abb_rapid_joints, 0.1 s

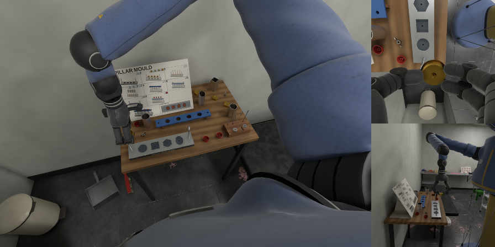R joints 107 16 -111 123 -65 6 27, 552 50 215, -3 4 -100, -98 20 4, 29, tips 0 -27 159, 15 25 160, -15 24 160. Torso joints 826. Head -22 53. Camera 126 -32 783, 55 -23 -81, -38 -92 0
MoveAbsJ [107.3,16.0,-110.9,123.3,-65.5,6.3,27.3], vmax, fine, tool0;
g_MoveTo 29.3;
Set_thumb [0.0,-26.9,159.0];
Set_index [15.2,25.5,160.2];
Set_middle [-15.2,24.4,160.3];
Set_torso [826.4];
Set_head [-22.4,53.4];

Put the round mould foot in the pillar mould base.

MoveAbsJ [109.0,15.5,-113.4,123.0,-63.8,6.0,25.4], vmax, fine, tool0;
g_MoveTo 14.3;
Set_thumb [0.0,-14.9,152.7];
Set_index [15.2,14.5,154.6];
Set_middle [-15.2,14.7,156.0];
